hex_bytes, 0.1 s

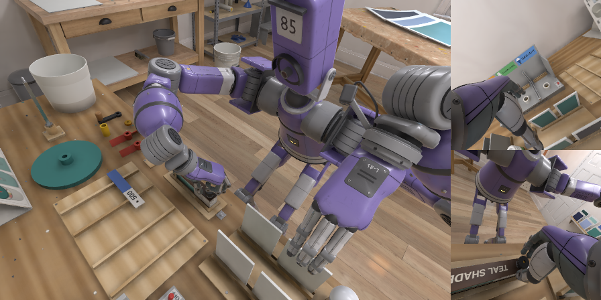R -7 563 402, 1 100 0, 99 -1 13, 34, tips 15 22 125, 24 71 126, 7 71 125, -10 42 60. L 163 333 179, 0 100 0, 69 0 72, 96, tips 15 12 123, 21 -106 124, 4 -106 125, -13 -107 122. Base. Camera 632, 5 71 71, 100 -7 0

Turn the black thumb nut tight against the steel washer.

7FE80980080E81A56EA58800800800800800800800800800800800800800800800800800800000800800800800800800800800800800800800800800800
